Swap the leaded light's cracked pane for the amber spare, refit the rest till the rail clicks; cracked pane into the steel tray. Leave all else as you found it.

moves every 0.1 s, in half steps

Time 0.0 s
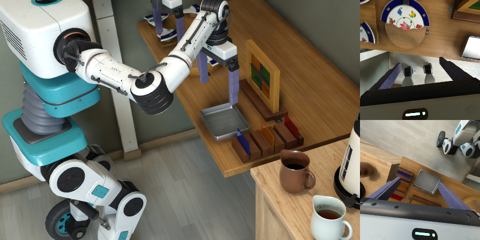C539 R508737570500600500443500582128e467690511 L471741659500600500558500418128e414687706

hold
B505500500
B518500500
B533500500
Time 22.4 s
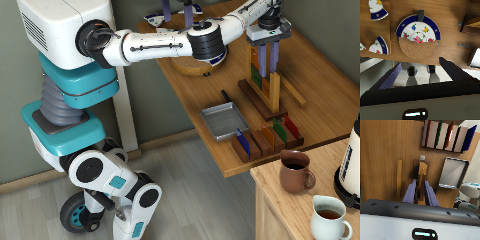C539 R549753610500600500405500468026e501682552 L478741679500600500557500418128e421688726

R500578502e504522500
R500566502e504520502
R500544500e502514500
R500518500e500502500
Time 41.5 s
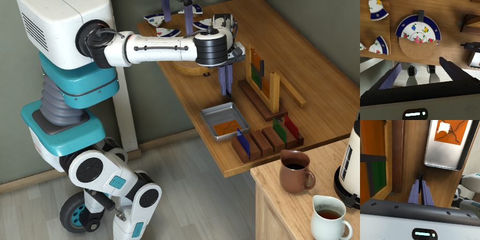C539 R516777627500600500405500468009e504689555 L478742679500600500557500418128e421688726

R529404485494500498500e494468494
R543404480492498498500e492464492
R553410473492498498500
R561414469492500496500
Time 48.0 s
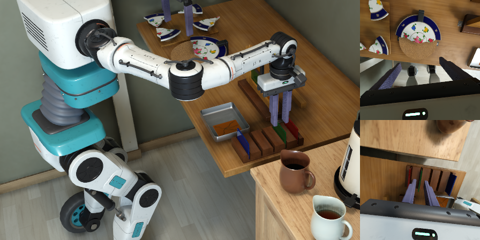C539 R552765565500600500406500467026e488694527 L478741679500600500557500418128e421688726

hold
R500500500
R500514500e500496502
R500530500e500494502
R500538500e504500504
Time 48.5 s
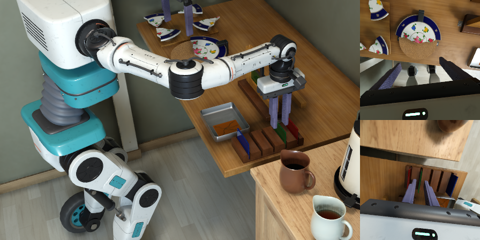C539 R552767565500600500406500467026e488693527 L478741679500600500557500418128e421688726

R500538500e504506504
R500526500
hold
hold
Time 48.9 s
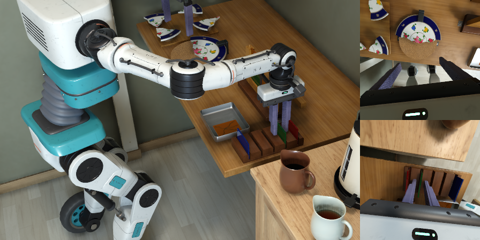C539 R552773565500600500406500467026e488694527 L478741679500600500557500418128e421688726

hold
R500500500500502500474
hold
hold
hold
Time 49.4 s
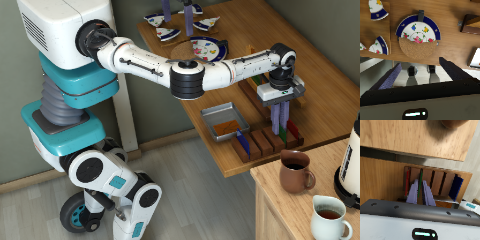C539 R552773565500600500405500468003e488694527 L478741679500600500557500418128e421688726

hold
hold
R500486500
R500456500
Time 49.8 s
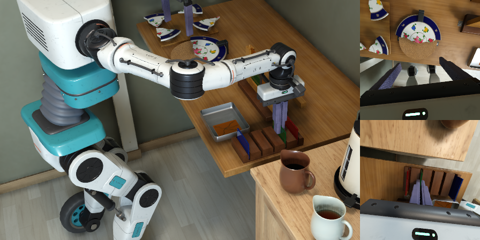C539 R552773565500600500405500468003e488694527 L478741679500600500557500418128e421688726

R500424504
R500402510498500500500
R499394522496500498500
R496398540494500498500
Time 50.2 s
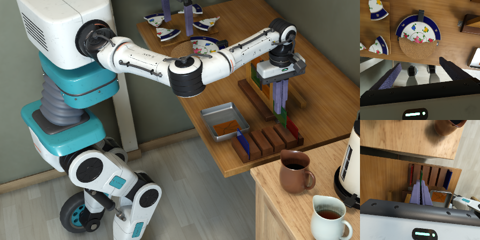C539 R552755566500600500405500468003e489691528 L478741679500600500557500418128e421688726

R495406558494500498500
R494418574494500500500e528456549
R492432586494500500500e531450561
R493446594494500498500
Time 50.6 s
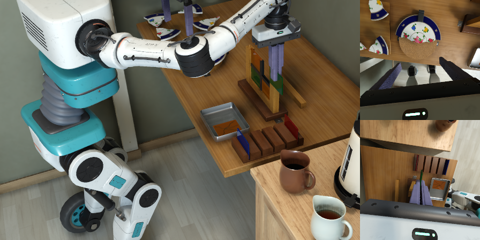C539 R551734583501600494405500468003e495682538 L478741679500600500557500418128e421688726

R493460600494500496500
R491478605496500498500
R491500597496500498500
R495520568
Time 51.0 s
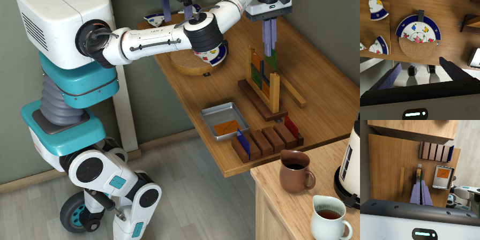C539 R549729605503599490405500468003e501676555 L478741679500600500557500418128e421688726

R498528538
R499518514
hold
hold
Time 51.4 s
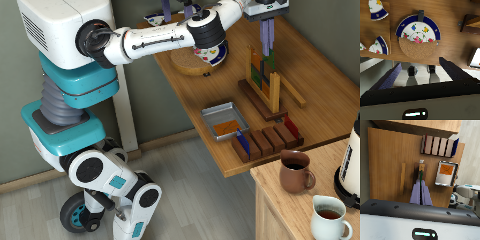C539 R549732610504599490405500468003e502676558 L478741679500600500557500418128e421688726

hold
R502506500
R502512498e500500498
R500514498e498496496
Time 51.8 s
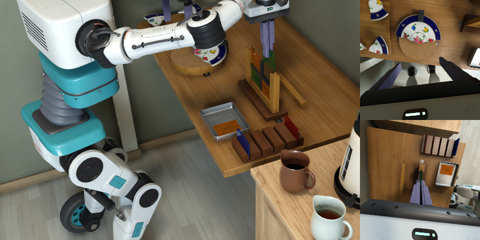C539 R549734610503599490405500468003e502677558 L478741679500600500557500418128e421688726

R498512500e500500498
R498508504
R498504508502500502500
R500506504508500504500
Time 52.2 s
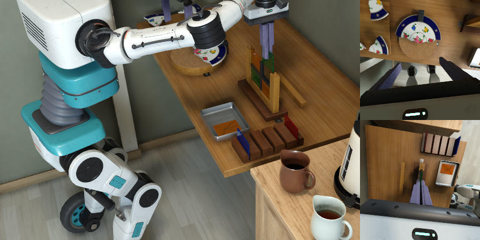C539 R549736611503599490405500468003e502677558 L478741679500600500557500418128e421688726

R500508498514500505500
R502514498514500503500
R502516498510500503500
R502508498
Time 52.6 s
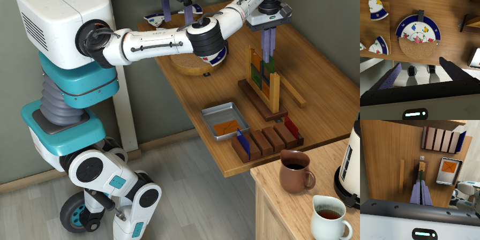C539 R549738610499600500405499468003e502680553 L478741679500600500557500418128e421688726

hold
hold
R500520500
R500538500
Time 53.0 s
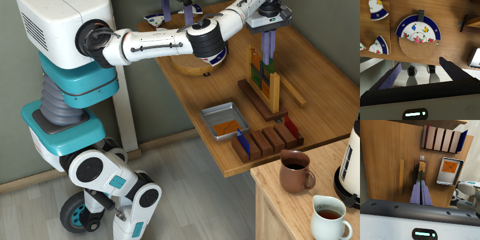C539 R549742610500600500405500468003e502680553 L478741679500600500557500418128e421688726

R502544498
R502538498
R500530500
R500522500
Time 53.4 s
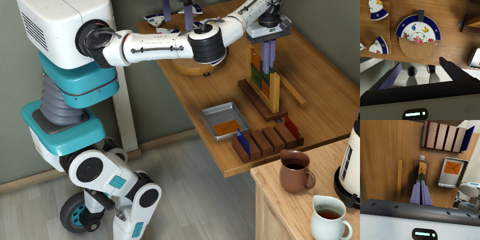C539 R549749610500600500405500468003e502684552 L478741679500600500557500418128e421688726

R500512500
hold
hold
R500500500500500500500
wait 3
R500500500500500500535
hold
hold
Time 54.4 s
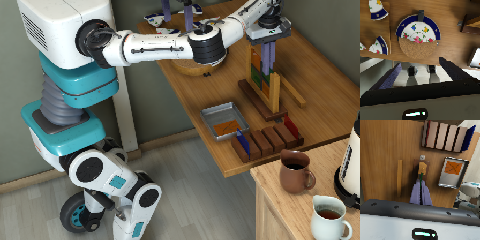C539 R549750610500600500405500468003e502684551 L478741679500600500557500418128e421688726

hold
hold
hold
R500498500
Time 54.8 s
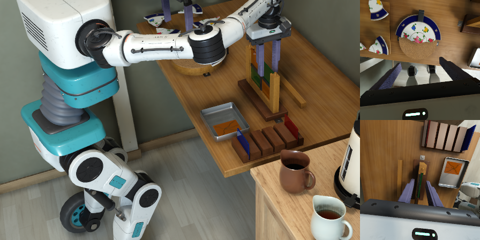C539 R549750610500600500405500468038e502684551 L478741679500600500557500418128e421688726

R500472500
R502440502
R511434511
R525450523
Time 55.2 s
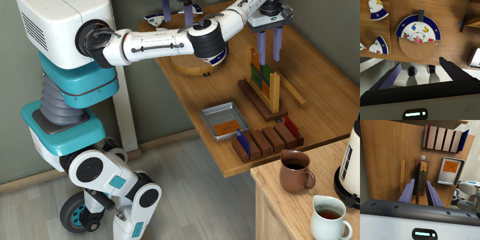C539 R551738612500600500405500468038e502681554 L478741679500600500557500418128e421688726

R546490542
R563534559
R565570561e521522601
R557594553e512536589
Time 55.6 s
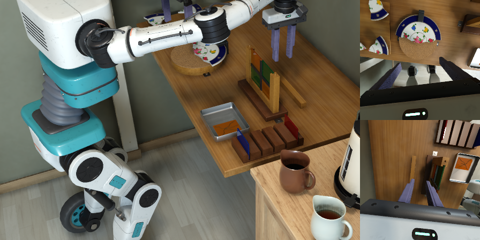C539 R563747623499600500405499468038e506682573 L478741679500600500557500418128e421688726

R544610540
R532620530
R521608517
R510588507
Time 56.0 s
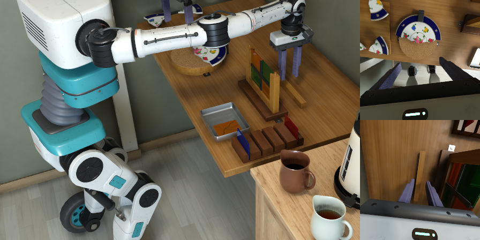C539 R569771629499600500405499468038e508695587 L478741679500600500557500418128e421688726

R504552502
R502520500
R502502500
hold
R500500500
